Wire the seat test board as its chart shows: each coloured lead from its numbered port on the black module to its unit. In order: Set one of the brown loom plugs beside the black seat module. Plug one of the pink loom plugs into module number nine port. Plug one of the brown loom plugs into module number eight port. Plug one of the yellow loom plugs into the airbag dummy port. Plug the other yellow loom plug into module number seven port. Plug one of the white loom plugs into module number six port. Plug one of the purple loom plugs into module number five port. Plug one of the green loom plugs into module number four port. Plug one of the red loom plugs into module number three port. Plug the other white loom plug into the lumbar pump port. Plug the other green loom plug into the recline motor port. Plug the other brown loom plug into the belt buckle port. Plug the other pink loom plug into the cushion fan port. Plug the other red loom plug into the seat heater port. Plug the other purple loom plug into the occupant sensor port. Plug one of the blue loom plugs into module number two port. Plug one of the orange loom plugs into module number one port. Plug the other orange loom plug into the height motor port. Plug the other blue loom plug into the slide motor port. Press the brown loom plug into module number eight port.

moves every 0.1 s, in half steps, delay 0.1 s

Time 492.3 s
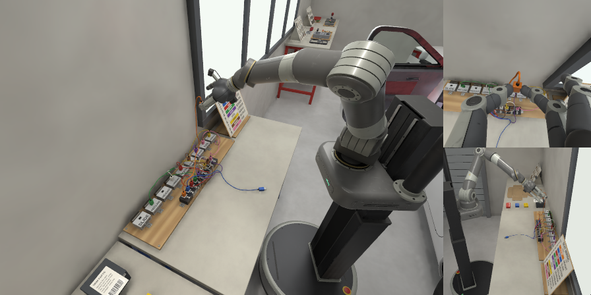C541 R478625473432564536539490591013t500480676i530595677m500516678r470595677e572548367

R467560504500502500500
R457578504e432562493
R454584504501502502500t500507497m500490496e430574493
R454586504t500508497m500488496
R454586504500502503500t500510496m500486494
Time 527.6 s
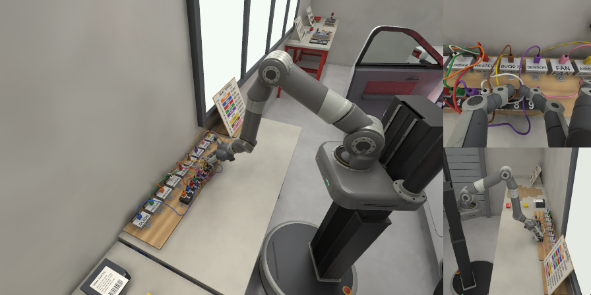C541 R479716479430564531543503590006t500483676i530624658m500513678r470625657e545575443

R500518503
R498520501t500500501m500503502
R500524500m500504502r500501499
R500520500t500499501
R500520500499500498500m500504503
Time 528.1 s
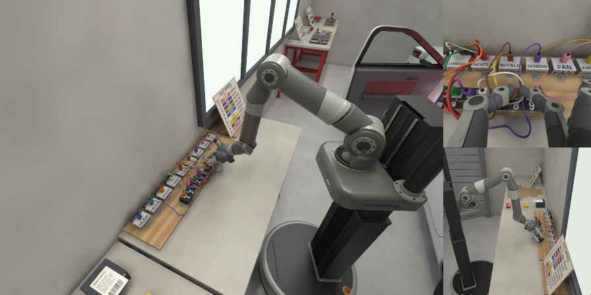C541 R478718479430564532543502590004t500484675i530623658m500512677r470624658e544578444

Rm500505503
hold
Rm500506503
Rt500498501
R500518500t500496501m500509503
R500508500t500495501m500510503
R502496499m500511504
R506486498t500496501
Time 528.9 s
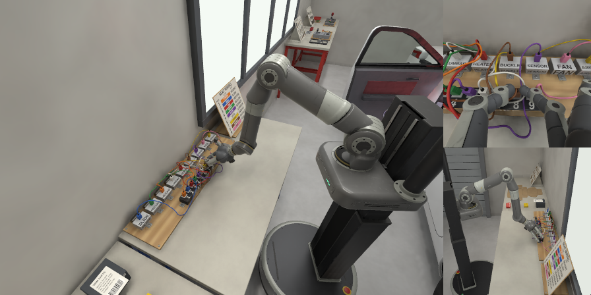C541 R478718479430564532543502590010t500483676i530623658m500516678r470623658e544578444

R512478496t500493501m500510502
R522476490t500492500m500510500
R531476485t500495500m500505499
R531470485t500499499m500498498
R533458486m500495498
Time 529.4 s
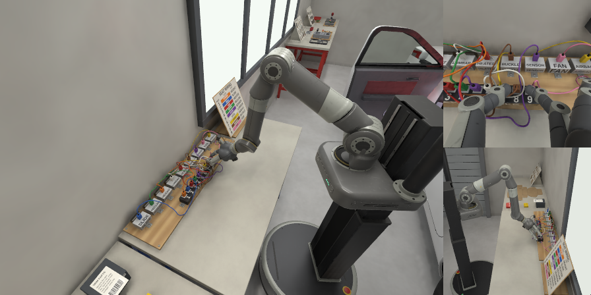C541 R483713477430564531543502590030t500475677i530623658m500528680r470623658e547572443

R546436486500492503500e545440495
R560416488499482506500e568426507
R575418506502474509500
R584434524502468512500
R598458529502462512500
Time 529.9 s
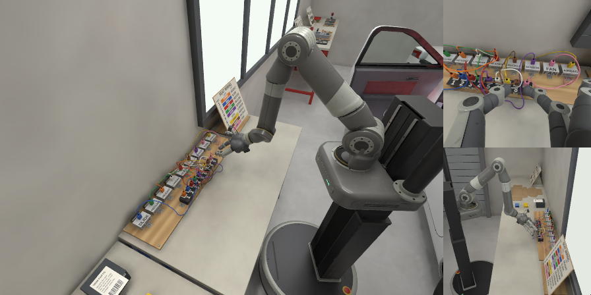C541 R498694474425561524532503595024t500476676i530623658m500523678r470623658e562555444

R611478523502462512500e570500577
R611492516500464513500e556516576
R598500510499466511500e545526569
R578504507499474508500
R553504506499482506500
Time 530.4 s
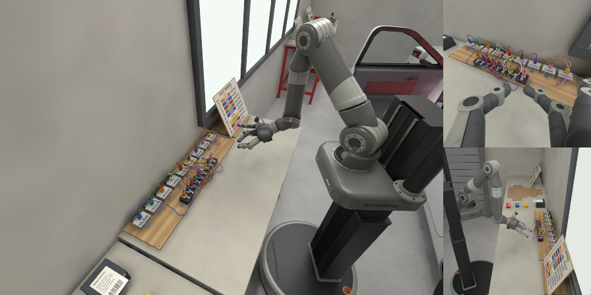C541 R525688479415552499500502600024t500476676i530623658m500523678r470623658e580554463

R527502501
hold
hold
hold
R501500502
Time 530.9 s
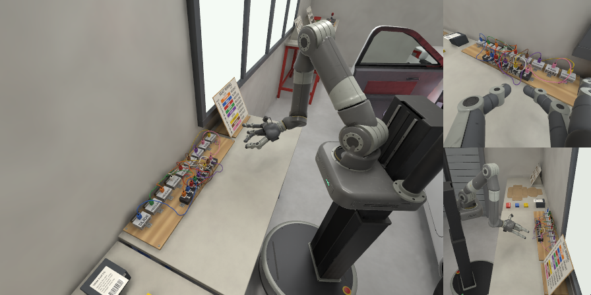C541 R533688479414550492492502600024t500476676i530623658m500523678r470623658e583557467

hold
hold
hold
hold
hold
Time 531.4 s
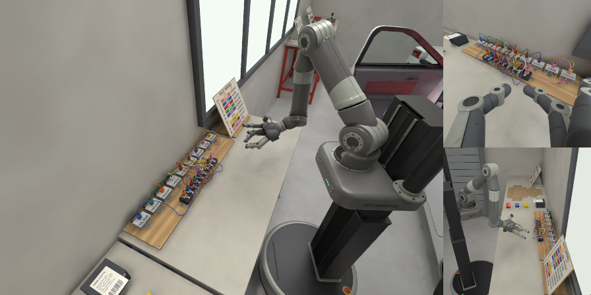C541 R533688479414550492492503600024t500476676i530623658m500523678r470623658e583557467

hold
hold
hold
hold
hold
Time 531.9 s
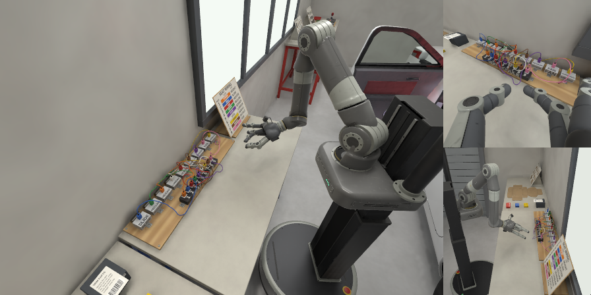C541 R533688479414550492492503600024t500476676i530623658m500523678r470623658e583557467

done
